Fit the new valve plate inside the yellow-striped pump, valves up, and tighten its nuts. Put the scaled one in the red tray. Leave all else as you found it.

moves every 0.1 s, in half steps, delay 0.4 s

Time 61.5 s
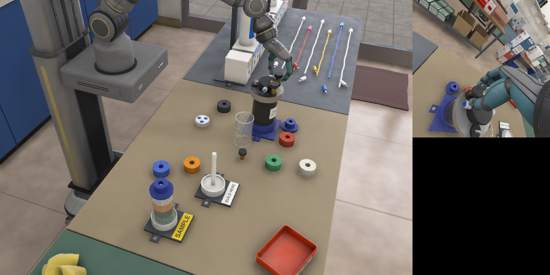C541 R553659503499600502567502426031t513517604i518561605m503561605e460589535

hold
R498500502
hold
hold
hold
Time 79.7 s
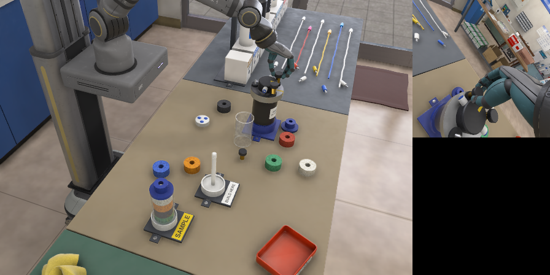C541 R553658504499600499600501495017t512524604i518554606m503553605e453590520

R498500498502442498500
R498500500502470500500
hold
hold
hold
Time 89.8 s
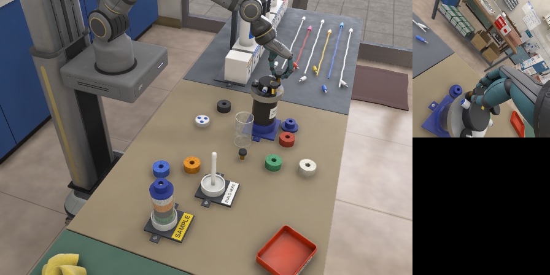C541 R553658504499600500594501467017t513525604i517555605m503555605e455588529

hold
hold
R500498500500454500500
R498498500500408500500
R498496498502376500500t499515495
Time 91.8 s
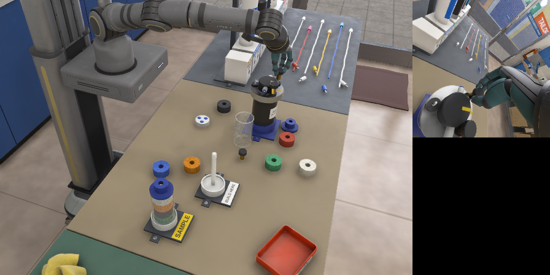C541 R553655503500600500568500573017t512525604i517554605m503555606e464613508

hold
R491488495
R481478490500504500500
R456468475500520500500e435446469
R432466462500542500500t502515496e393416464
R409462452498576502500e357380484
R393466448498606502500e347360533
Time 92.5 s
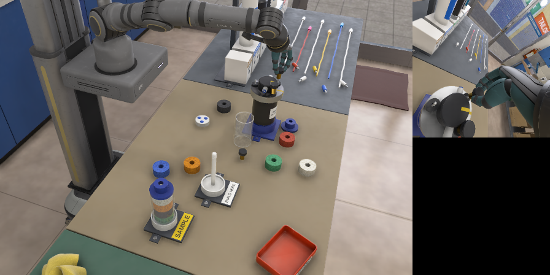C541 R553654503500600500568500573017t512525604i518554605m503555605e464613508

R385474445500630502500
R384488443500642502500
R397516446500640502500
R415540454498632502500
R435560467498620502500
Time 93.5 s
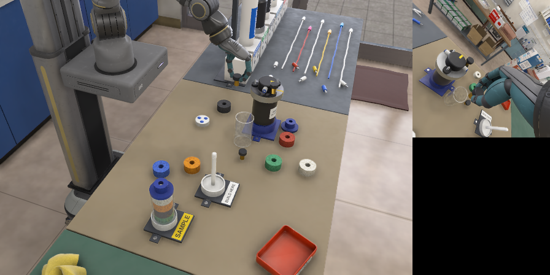C541 R518651486498600500586502449017t512525605i518554605m503555605e430576530

R474626483494564503500
R473626485496534504500
R475618487
R479602490498504502500
R487580494
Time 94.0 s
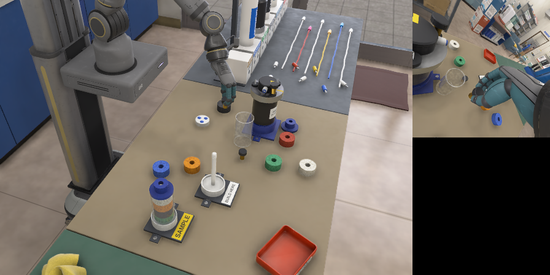C541 R512670483499600501528501404017t512525605i518554605m503555605e443579533

R494560497
R500544500
R500532500
R500520500
R500512500
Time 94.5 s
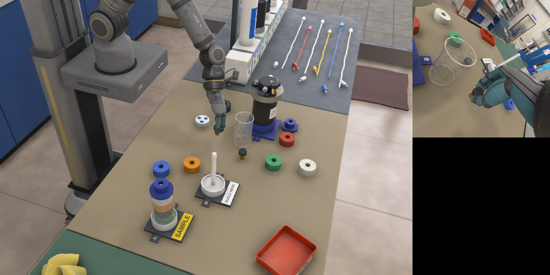C541 R507694480497600499513500401017t512525605i518554605m503555605e456588530

hold
hold
hold
Rt501508498i500496499m500496498
Rt500501500i500499500m500499500
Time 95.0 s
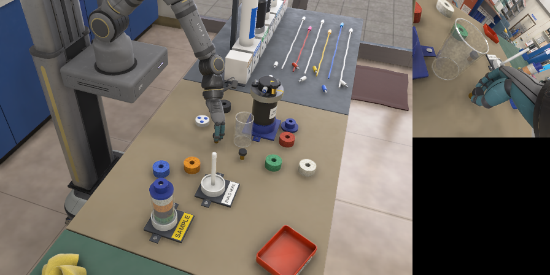C541 R507701480497600499513499401017t512525605i518554605m503555605e461591530

Rt500499500i500501500m500501500
Rt500499500i500502500m500502500
Rt500498500i500502500m500502500
Rt500498500i500503500m500503500
Rt500491500i500508500m500508500
R500498498t501493500i500506500m500506500
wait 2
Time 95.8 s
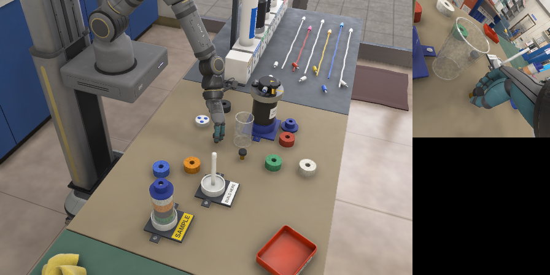C541 R507701480497600499513499401022t512522605i518556605m503557605e461592530

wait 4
R500490500
R500474500
R504448500498502498500
R510420503495506491500
R517394506490510485500
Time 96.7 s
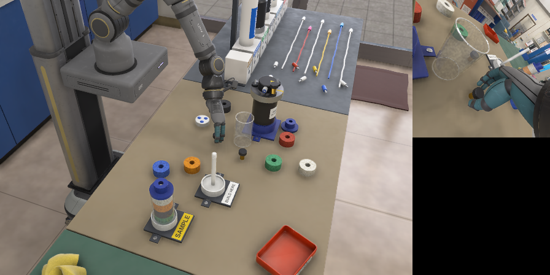C541 R507701480497600499514499401035t513515605i518563605m503563605e461591530

R523376509488516479500
R527366509488520479500
R529362507494524483500
R541364509499524488500
R557374512505526494500
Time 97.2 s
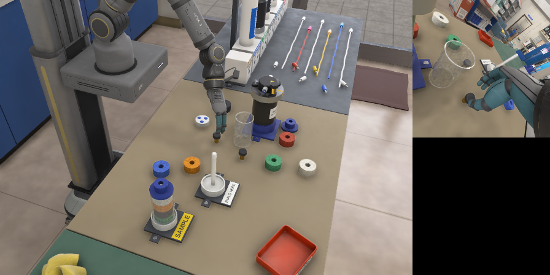C541 R508689480501600496511496401035t513515605i518563605m503563605e455586533

R581394517508526501500
R606422524511526509500
R620452527515522514500e604576473
R620478527514516516500
R612492525513512513500
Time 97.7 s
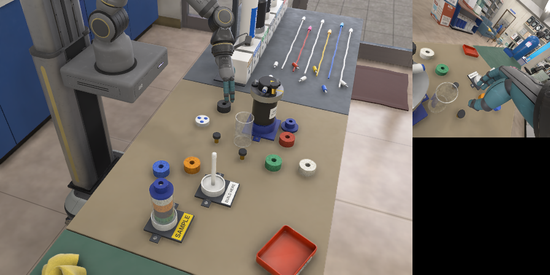C541 R516661482512599491494491401035t513515605i518563605m503563605e446579538

R590510520
R569526516504504504500
R539536508
R520538502
R506530501
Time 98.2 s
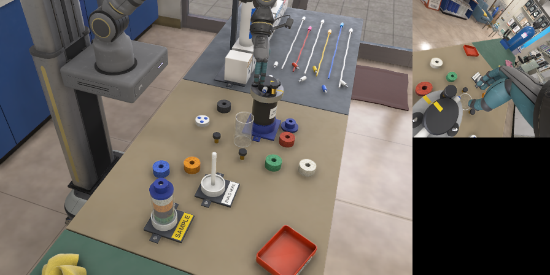C541 R539650487502600499479499402035t513515605i518563605m503563605e465595533

R500518498
R500508498
R500502498
hold
hold
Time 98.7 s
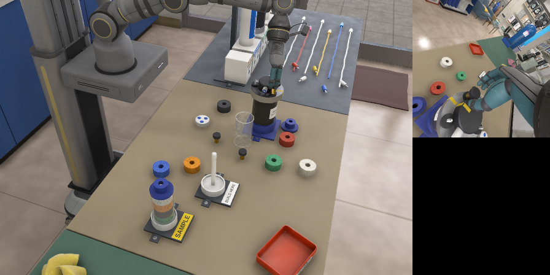C541 R548657490499600501477500403035t513515605i518563605m503563605e475609533

hold
Rt500507500i500495500m500495500
R496500500500498500500
Rt500507500i500495500m500495500
Rt500506500i500495500m500494500
Rt500505500i500495500m500494500
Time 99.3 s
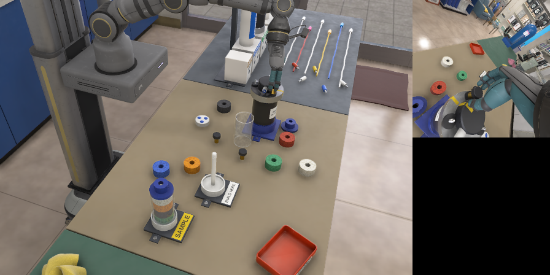C541 R548658490500600500477500403035t513515605i518563605m503563605e475609533

R500498498t500505500i500495500m500494500
R500498498500498500500t500500499i499500500m500494500
R500498500500496500500t500503499i499497499m500499499
R500500500500492498500t501512497i499492498m500497499
R500500500500486498500t502521494i500487496m501495497
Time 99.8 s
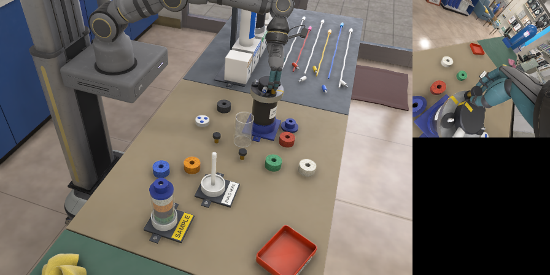C541 R548658490500600500478500402020t513523605i518556606m503555606e474608533

R500498500500470500500t501519494
R500498498500452500500
R500498498500420500500t502518494i499487496m500494498
R500498498500390500500t502519494
R498498498500370500500t503521492i499486495m500493497
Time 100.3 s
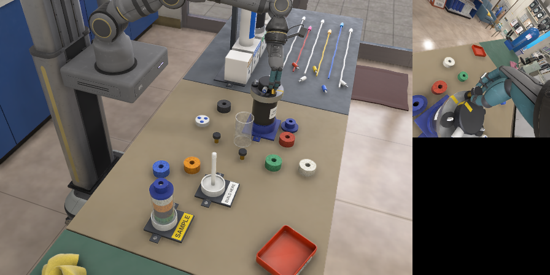C541 R548658490500600500484500401017t513525605i518555606m503553605e473606533

R498500498502362500500t503523492e416448442
R500500500502360500500t503524491i499484495m501492497
R500502500502360498500
R502500500500360498500
R502500500500360496500
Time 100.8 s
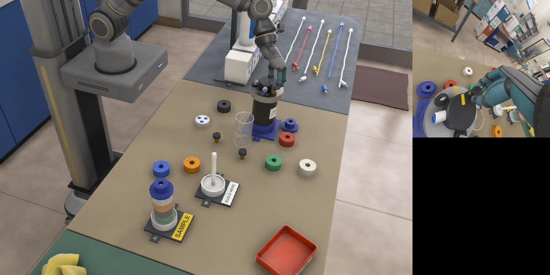C541 R548658489499600500549501413016t512525605i518555605m503553605e461592531

R502498498502360496500
R502496498504362498500
R502498498504378498500t505524490
R500498498504402498500
R500500500504438498500
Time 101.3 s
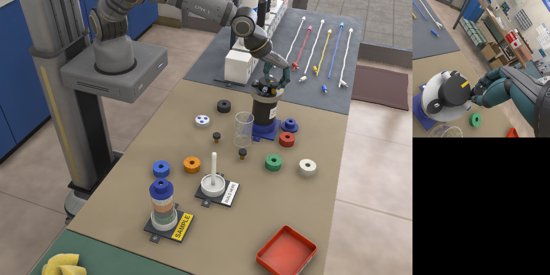C541 R548658489499600499600501496016t511525605i519554606m503553605e448593510

hold
hold
hold
hold
R498498502t502519494i498488496m500495498
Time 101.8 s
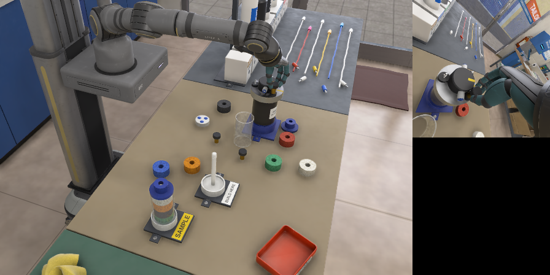C541 R548658489501600500577500563016t514524605i519554606m504552605e457615500

Rt501507498i499496499m500498499
R498498502500504500500t500499500i500501500m500501500
R498498502500510500500t500499500i501501500m500501500
R498498502500530500500t500499500i501502500m500502500
R500498500500552500500t501498500i500502500m500502500e449452484
R500500502500586500500t501495500i500505500m500506500
R500500502500612502500t500493500i499506500m500507500
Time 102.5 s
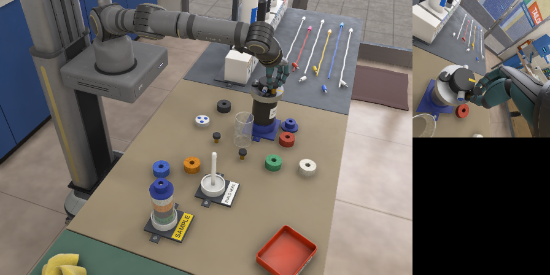C541 R548658489500600500576500565018t513523605i518555606m503552605e458616501

R498504502500632502500t499496500i499504500
R498502500500638500500
R498500500500640498500t499501500
R500494498498640496500e546452626
R502490498498642496500
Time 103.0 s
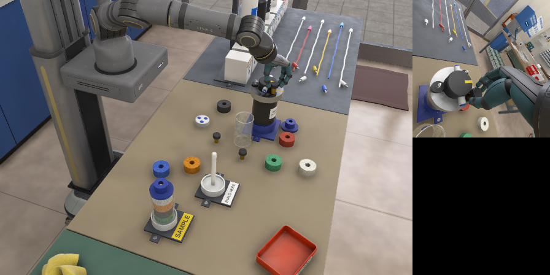C541 R548658490499600500596501527028t514518605i519560606m503558606e449604501

R504490500496642498500t504501500
R506492503496642498500t508501500
R504498500496638502500t504500500
R502498502496622502500t501500500
R502500504498598502500
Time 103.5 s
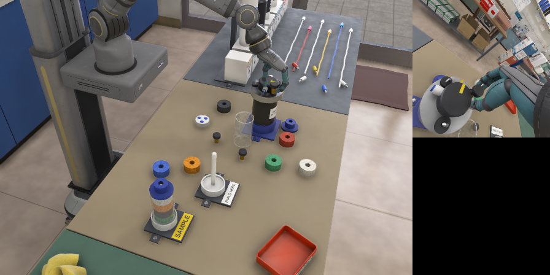C541 R547659489499600501574502433032t506517604i518562606m503561606e454588524

R499502506498562502500
hold
hold
hold
hold
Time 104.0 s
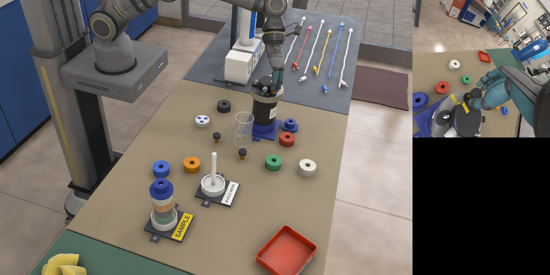C541 R548658489500600500491500400031t513517605i518562606m503561606e471603533

R500498500t499503500i500495500m500496500
Rt499506500i500492500m500494500
hold
R500498498502498500500t500505500i500492500m500494500
R500500500502496500500t500505500i500498499m500494500
R500500500502494500500t500500499m500494500
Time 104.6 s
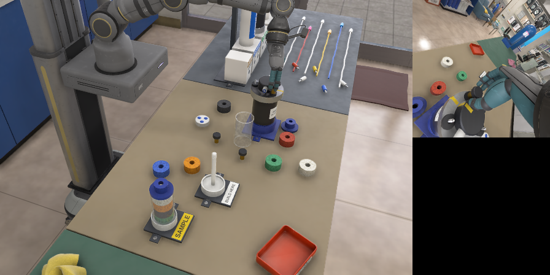C541 R548658490500600500478500402031t513518605i518561606m503561606e475608533

R500500502500486498500t500504499i499493498m500498499
R500500500500472498500t501509497i499488497m500497498
R500500500500440500500t501515496i499485496m501495497
R500500500500410500500t502516496
R498498502500388500500e418414475
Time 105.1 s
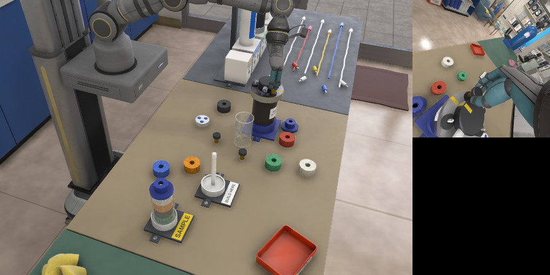C541 R548658489500600500480500402019t513523605i518556606m503554606e474608533

R498500502500380500500t502516495
R498500502500376500500
R498500502500376500500m500495498
R498502502502376498500
R498502500502376498500
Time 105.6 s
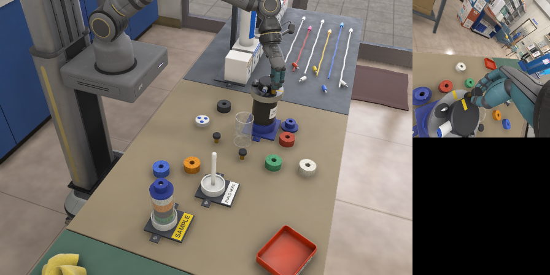C541 R548658489500600500524500403017t512524605i518553606m504553605e464594532

R500500500502376498500
R500500498502376498500e474586376
R500498498502376498500t504514496
R498498498502378498500
R498498498502392498500
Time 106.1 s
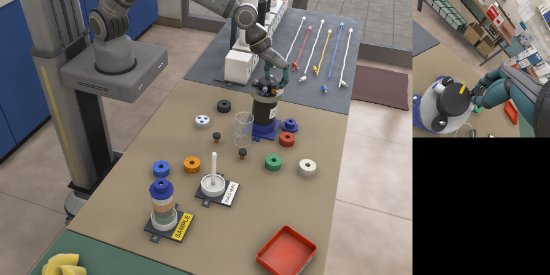C541 R548658490499600500591501459017t511525604i518554606m503554605e451589518

R498500498502410498500
R498500498502442500500
R498500500502470500500
hold
hold
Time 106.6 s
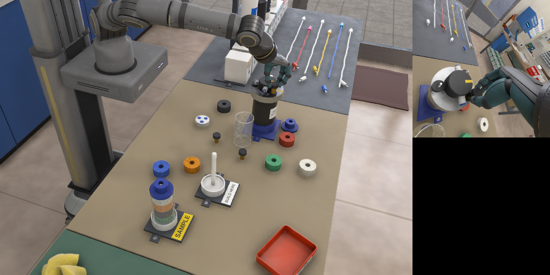C541 R548658490500600499590500544017t513523605i518553606m503552605e451608499

Rt501517495i499488496m500497498
hold
Rt500508498i500494498m500498499
Rt501500500i500499500m500499500
R500500498500502500500t501499500i500501500m500501500
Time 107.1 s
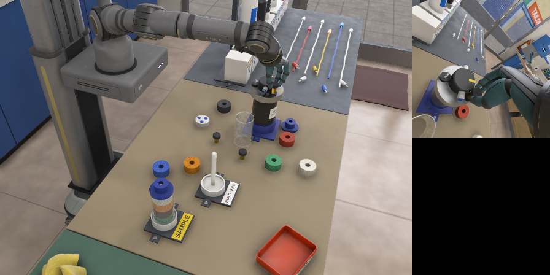C541 R548658490500600500576499565017t513523605i518553606m503552605e458616501

R500500500500506500500t501498500i500501500m500501500
R500500500500520500500t500498500i500502500m500502500
R500500500500540500500t500497500i500503500m500503500
R498498500500568500500t500494500i499509499m500508500
R498498500500600500500t500495500i499507499
R498500502500624502500t500498500i500504499
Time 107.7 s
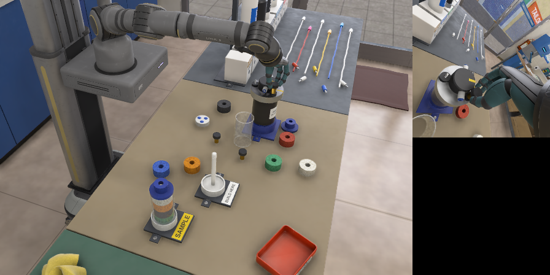C541 R548658489500600500577500564020t513521605i518555606m503553605e458616501

R498504502500636502500
R498502500500640500500e517406621
R500498498498640498500
R502492498498640496500
R504492500498640496500t502501500
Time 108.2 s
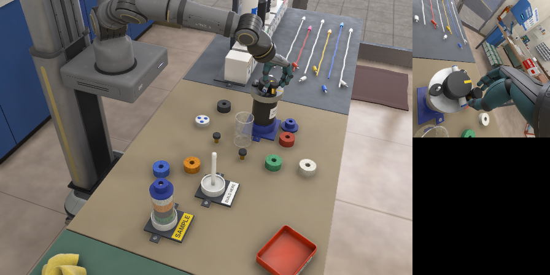C541 R548658490499600500599501517033t513516605i518562605m503561605e448601503

R506492503496642498500
R504494500496642500500
R502496500496632502500
R502500502496612502500
R502502504498580502500
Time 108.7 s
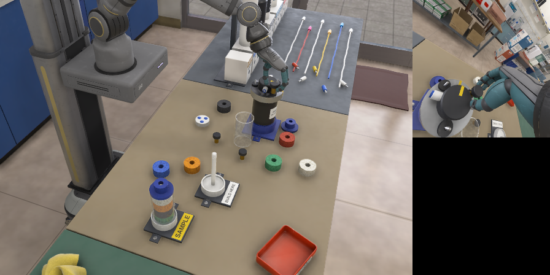C541 R547659489499600502567502426033t511517605i518562605m503562605e456588526

R500502504500544502500
hold
hold
hold
hold
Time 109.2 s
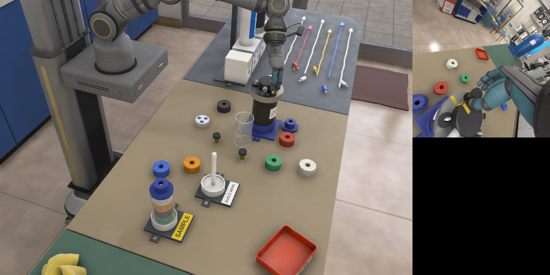C541 R548658489501600500485500401032t513517605i518562605m503562605e473605533

Rt500505500i499496500m500495500
R500500500498498500500
Ri500496500
Rt500504500i500496500m500495500
R498498500500498500500t500504500i500496500m500495500
R498498500500494500500t500504500i500496500m500495500
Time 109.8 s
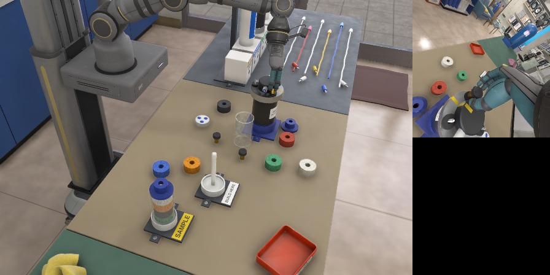C541 R548658490500600501478501403031t513518605i518561605m503561605e475608534

R498498500500486500500t499500500i500499500m500499500
R500500500500472500500t500505498i500496499m501498499
R500500500502442500500t500511496i500493498m501497498
R500500500502410500500t501515495i499491497m501495498e432418482
R498498500502388500500
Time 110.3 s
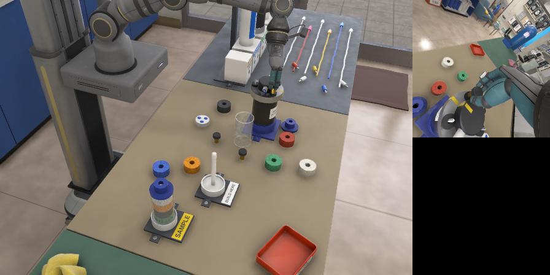C541 R548658490500600500479500402020t513523605i518556605m503555606e474607534

R498498500500378500500t501509498i500494499m500496499
R498498500500376500500t501511497i500493498
R498500500500376500500t500512497i500492498m500495499
R500500500500376500500t500514496i499491497m500495498
R500500500502376498500t500513496e448524390
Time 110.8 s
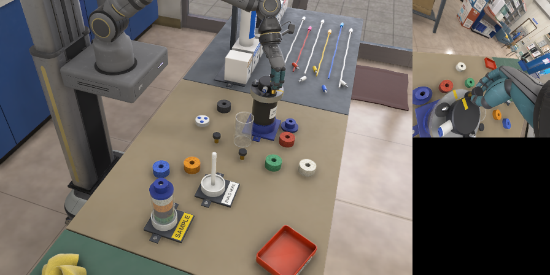C541 R548658490500600500524501403017t513525604i517555605m504554605e464594532

R500500500502376498500
R500498498502376498500m501494498
R502496498502376498500
R502496498504378498500
R500498498504390498500
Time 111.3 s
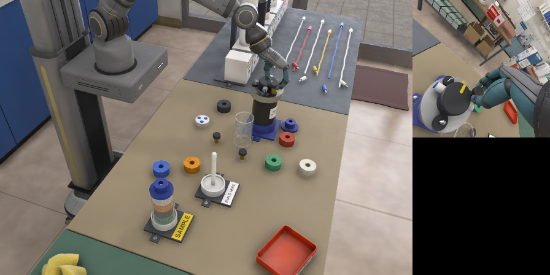C541 R548658490498600499591501459017t513525604i517555605m503555605e451589519

R500498498504410498500
R500500500502442498500
R500500500502470500500
Rm500497499
hold
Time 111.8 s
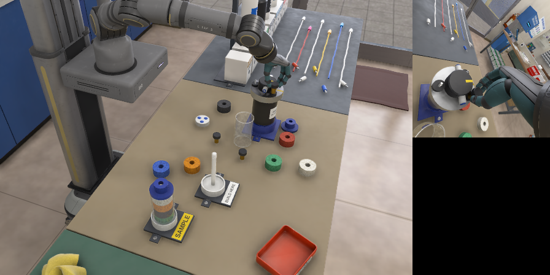C541 R548658490499600499590501544017t514524604i517554605m504553605e451608500

hold
hold
Rt499508498i500497499m500498499
R500500500502504502500t501500500i500499500m501500500
R500500500502506502500t500499500i500501500m500501500
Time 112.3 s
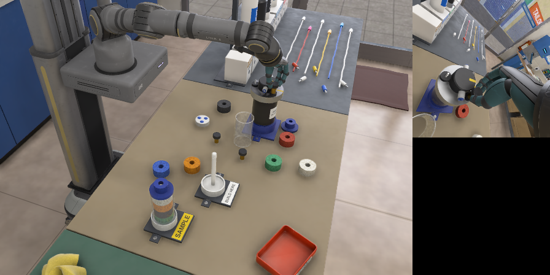C541 R548658489500600499575500566017t514524604i517554605m504553605e458616501

R500500500502512500500t500498500i500502500m500502500
R500500500500528500500t500498500i500502500m500503500
R498498500500552500500t500498500i500503500m500503500
R498500502500586502500t499496500i500504500m500506500e436420501
R498500502500614500500i500504500
R498504502500632500500t499498500m500504500
R498504502500638500500t499499500
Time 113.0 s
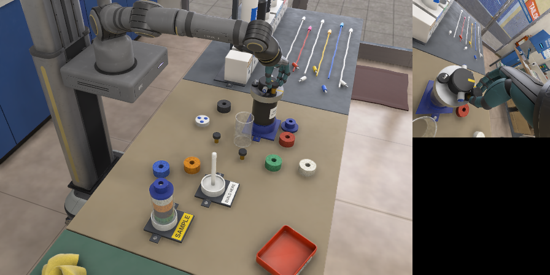C541 R548658490500600500582500558023t515520605i518556605m504555605e456614500

R500500500500640498500
R500494498498640498500t499500500
R502490498498640496500
R506490501496642498500t504500500i500501500e569522582
R508490505496642498500t508500500
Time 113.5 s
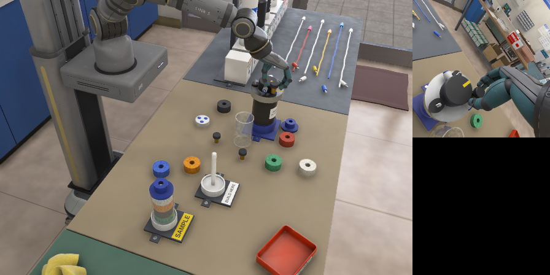C541 R547659490498600500597502477031t513517605i518561605m504561605e448594509

R504496500496640500500t504500500
R502498502496622502500t501500500
R500500504498598502500t499500500
R499502506498562502500
hold
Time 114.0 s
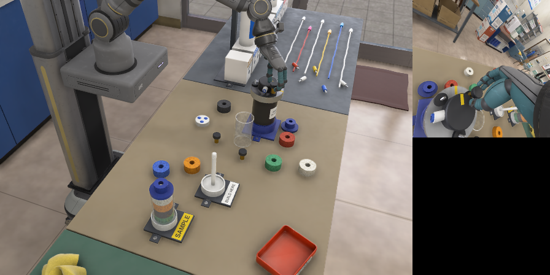C541 R548658489500600502532501405032t513517604i518561605m504561605e461591530

hold
hold
hold
Rt500502500i500499500m500497500
Rt500505500i500496500m500495500
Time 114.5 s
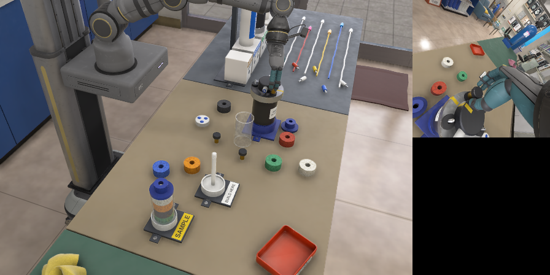C541 R548658490500600500478500403032t513517604i518562605m504561605e474608533

R500498498500498500500
Rt500504500i500496500m500495500
R500498498500496500500t500504500i500496500m500495500
R500500500502494500500m500495500
R500500500502486500500t500504500i500496500m499500500
R500500500500472500500t500502499i500499500m500498499
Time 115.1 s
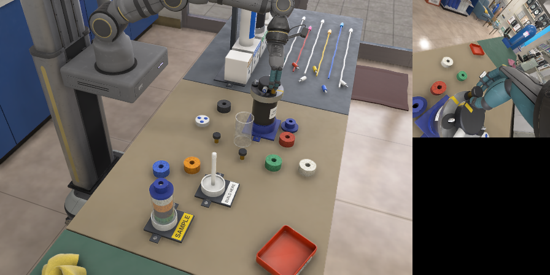C541 R548658490500600500478500402024t513521604i518558605m504557605e474608534

R500500500500442500500t500507498i500496499m500496498
R498500500500410500500t501511497i500493498m501494498
R498500500502388500500t500509498i500495499m500495499
R498500500502378500500i500495499
R498500500500376498500t500510497m500495498
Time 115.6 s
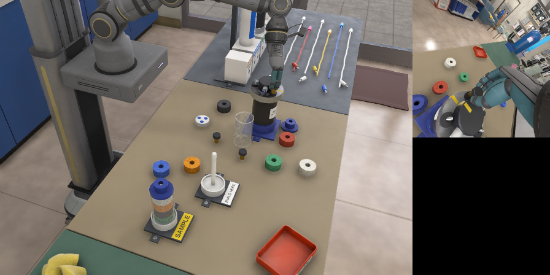C541 R548658490500600500489500401020t513524604i518556605m503555606e473605534

R498500500500376498500t500511497i499493498e431474430
R500502500500376498500t500513497i499492498m501494498
R500502500502378500500t500513496i499491497
R500500500502378500500
R500500498502376498500
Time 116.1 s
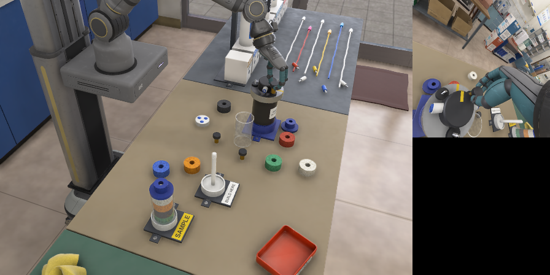C541 R548658490499600500564501423018t513525604i518555605m503554605e458589529

R500498498504376498500
R500498496504378496500
R500498498504390498500t502514496i500493498
R500500498504408498500
R500500500502440500500
